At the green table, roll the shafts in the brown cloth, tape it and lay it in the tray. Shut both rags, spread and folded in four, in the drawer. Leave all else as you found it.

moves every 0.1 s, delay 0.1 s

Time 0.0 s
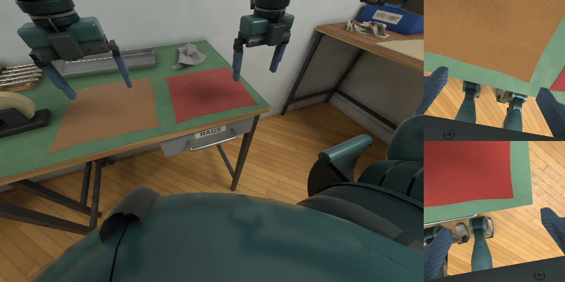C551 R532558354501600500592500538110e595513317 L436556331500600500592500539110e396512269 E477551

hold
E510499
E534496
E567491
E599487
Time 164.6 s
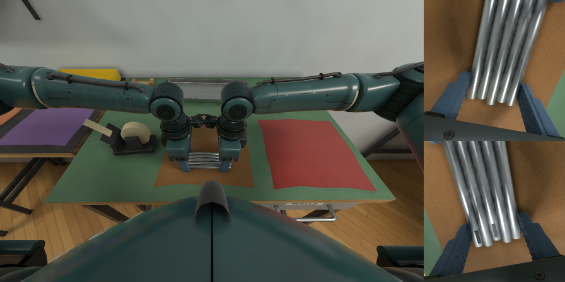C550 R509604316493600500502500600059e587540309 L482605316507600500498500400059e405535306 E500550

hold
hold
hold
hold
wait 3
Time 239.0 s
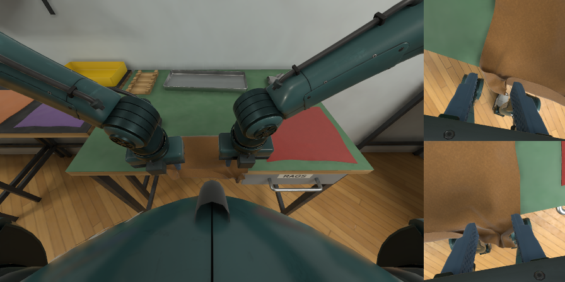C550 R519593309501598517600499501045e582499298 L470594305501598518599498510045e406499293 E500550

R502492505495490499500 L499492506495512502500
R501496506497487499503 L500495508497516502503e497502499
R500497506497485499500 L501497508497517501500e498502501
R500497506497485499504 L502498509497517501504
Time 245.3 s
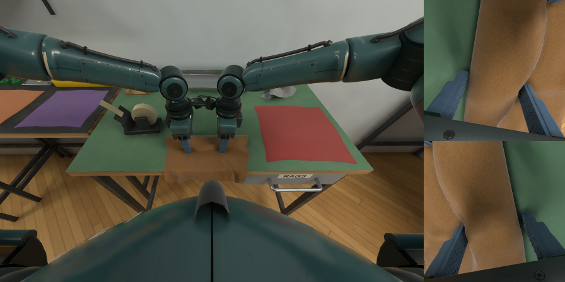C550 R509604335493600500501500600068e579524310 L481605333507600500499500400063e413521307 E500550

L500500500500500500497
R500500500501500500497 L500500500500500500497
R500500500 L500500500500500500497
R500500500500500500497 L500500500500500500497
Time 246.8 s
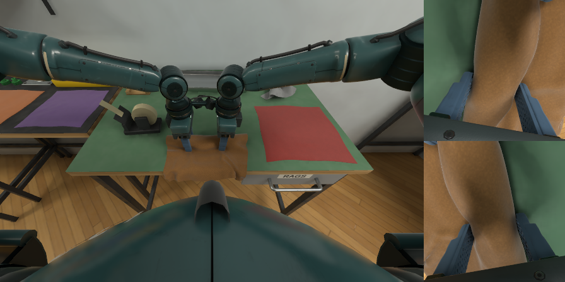C550 R509604335493600500501500600052e579524310 L481605333507600500499500400052e413521307 E500550

R500501501500500499497 L500501501500500500497
hold
R501501502
L500501500
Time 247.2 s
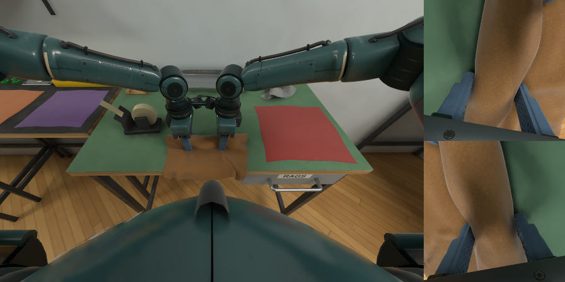C549 R509604335493600500501500600051e578524310 L481605334507600500499500400051e413521307 E500550

R501501503 L500501501500500501500
hold
hold
hold
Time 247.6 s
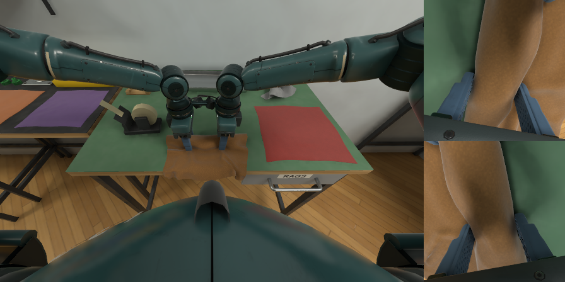C549 R509604336493600500501501600051e578525310 L482605334507600500499500400051e414521308 E500550

hold
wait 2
R500500501501501500497 L499500499500500500497
R500499501 L499499499
R501498502500501500497 L500498500
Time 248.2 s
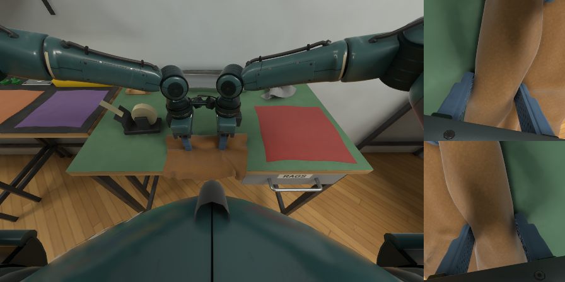C550 R509604335493600500501500600050e578524310 L481604334507600501500501400050e413521307 E500550

R501497502 L500497500500501500497
R501497501501501500497 L500497500
R501497501501500500497 L500497499500500500497
R501498501501500499497 L499498499499500500497
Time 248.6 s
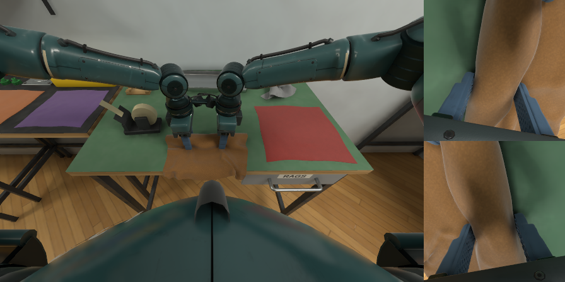C549 R509602336493600500501500600049e579524310 L482603334507600501500501400049e413521307 E500550

R500499501500501499497e498494499 L499499499499501500497
R500500501500501500497e499495499 L499499500499501500497
R500499501500500500497e499499500 L500499500500500500497
R501498500 L501497500
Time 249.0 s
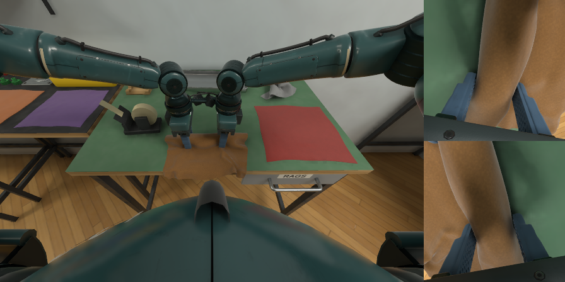C550 R509601336493600500501500600043e578522310 L481602334507600500499500400043e413520307 E500550

R500498499500500500497 L500497500500500500497
R500497500 L500497500
R500497500500500500497 L500498500500500500497
hold
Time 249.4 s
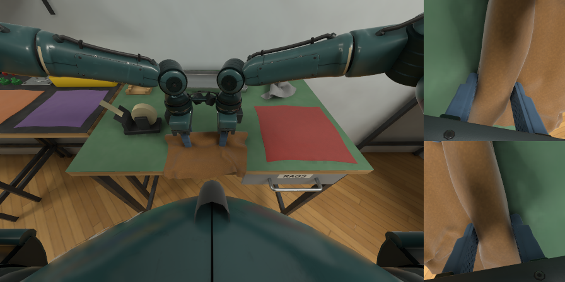C550 R509600336493600500501500600038e579522309 L481601334507600500499500400038e413520307 E500550

R500500500500500500497 L500500500500500500497
hold
R500500500500500500497 L500500500500500500497
hold
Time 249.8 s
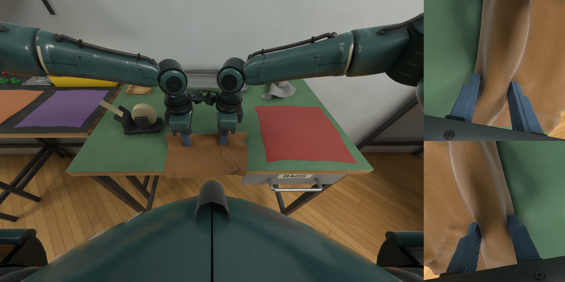C550 R509600336493600500501500600032e579522309 L481601334507600500499500400032e413520307 E500550

R500500499500500500497 L500500500500500500497
hold
R500500500500500500497 L500500500500500500497
hold
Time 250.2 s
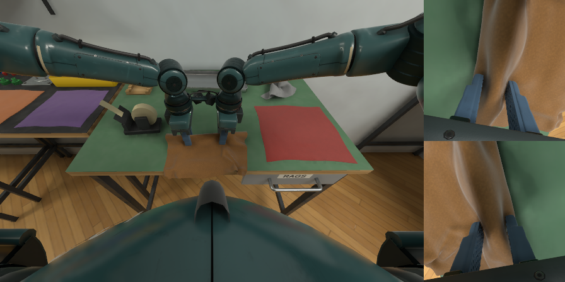C550 R509600336493600500501500600026e579522309 L481601334507600500499500400026e413520307 E500550

R500501500500500500497 L500501500500500500497
hold
R500502500500500500497 L500501500500500500497
hold
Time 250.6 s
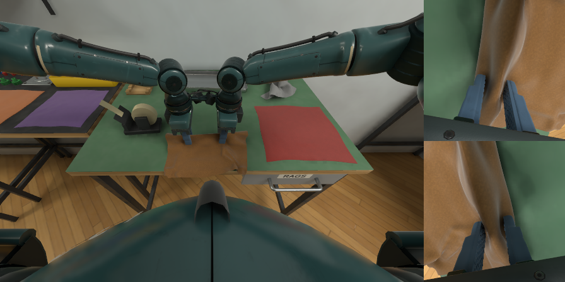C549 R509600336493600501501500600022e579522309 L481601334507600501499501400022e413520307 E500550

R500503500500500500497 L500502500499500500497
hold
R500503500499501500497 L500502500500500500497
hold
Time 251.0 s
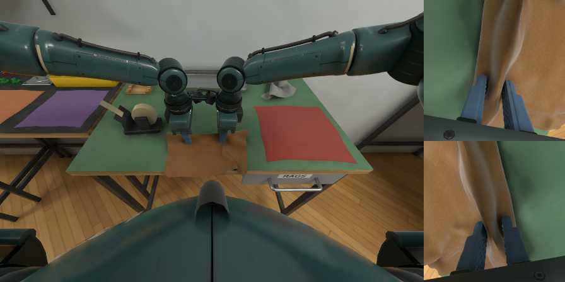C549 R509600336493600500501500600018e579522310 L481601334507600501499501400019e413520307 E500550

R500504501500500500497 L500503500500500500497
hold
R501503501500500500497 L500503501499500500497
hold
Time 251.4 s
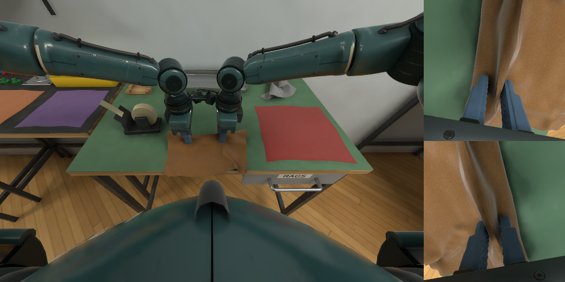C549 R509600336493600500501500600014e579522310 L481600334507600500500500400016e413520307 E500550

R500503501500500500497 L500503501500500500497
hold
R500504501500500499497 L499503500500501500497
hold
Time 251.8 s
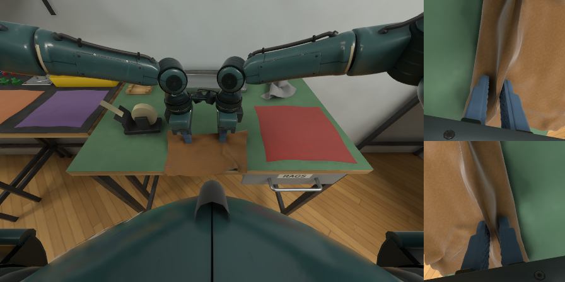C549 R509599336493600500501500600013e579522310 L481600334507600501499501400015e412520307 E500550

R501504502500500500497 L500503500499500500497
R501504502
R501504502500501500497 L500503500500500500497
L499503501500501500500
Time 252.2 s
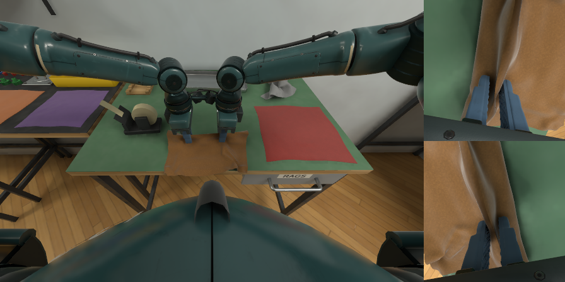C549 R509599336493600500501500600012e579522310 L481600334507600501500501400014e412520307 E500550

R500504501 L499504501500501500497
R500504501500500500497
L500504500499500501497
R501505502500500500497 L500504500499500501497
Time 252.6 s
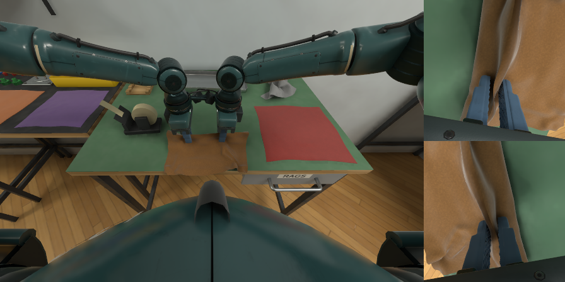C549 R509599336493600500501500600011e579522310 L481600334507600500499501400013e413520307 E500550

L500504500500500500497
L499504501500500500497
hold
R501506502500500500497
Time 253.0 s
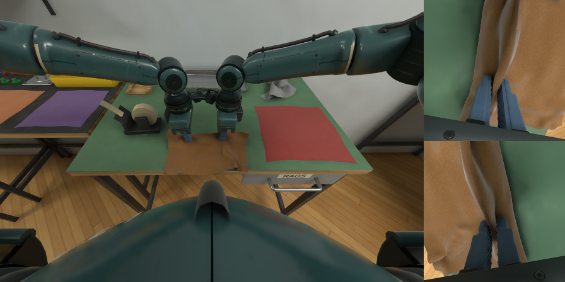C549 R509599336493600500501500600008e579522310 L481600334507600501499501400009e413519307 E500550

hold
L500505501499500500497
hold
hold
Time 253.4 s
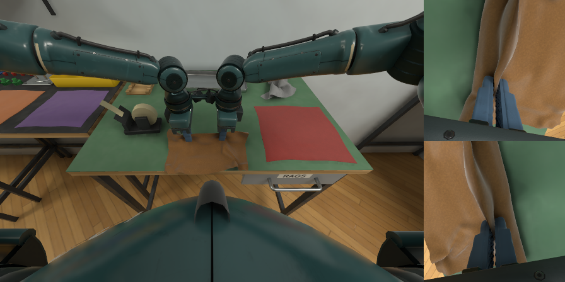C549 R509599336493600500501500600005e579522310 L481600334507600500500500400006e413519307 E500550

hold
hold
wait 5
R501506501 L499505501
R501504501 L499503501
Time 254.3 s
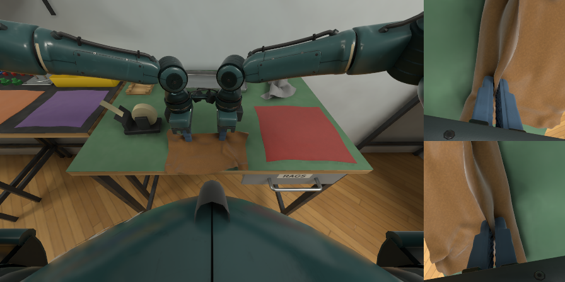C549 R509599336493600500501500600004e579522310 L481600334507600500500500400005e413519307 E500550

R501503502 L499502501
R501501501 L500501501
R501500501 L500499501
R500499501 L500498501500500500497
